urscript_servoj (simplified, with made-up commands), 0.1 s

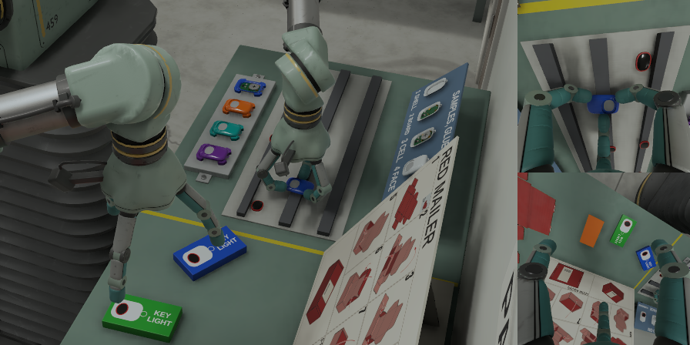R joints 114 63 -99 96 -123 126 78, 464 -411 220, 0 0 -100, 0 100 0, 142, tips 0 -82 147, 71 41 147, -71 41 147. L joints 94 3 -113 75 -103 81 -105, 533 -25 5, 0 0 -100, -87 -49 0, 38, tips 0 27 133, 24 -13 133, -24 -14 133. Torso joints 293. Camera 821 -1009 946, -26 70 -66, 93 36 2
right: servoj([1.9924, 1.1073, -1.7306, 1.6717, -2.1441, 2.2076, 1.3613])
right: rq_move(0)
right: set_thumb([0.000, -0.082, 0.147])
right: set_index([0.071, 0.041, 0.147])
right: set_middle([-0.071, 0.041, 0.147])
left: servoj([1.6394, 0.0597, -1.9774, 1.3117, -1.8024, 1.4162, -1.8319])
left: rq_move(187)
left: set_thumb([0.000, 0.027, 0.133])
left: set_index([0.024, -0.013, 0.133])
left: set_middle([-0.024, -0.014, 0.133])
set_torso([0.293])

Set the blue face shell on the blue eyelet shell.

left: servoj([1.6593, 0.0639, -1.9711, 1.3248, -1.7943, 1.4300, -1.8335])
left: rq_move(213)
left: set_thumb([0.000, 0.022, 0.130])
left: set_index([0.017, -0.010, 0.129])
left: set_middle([-0.017, -0.010, 0.129])
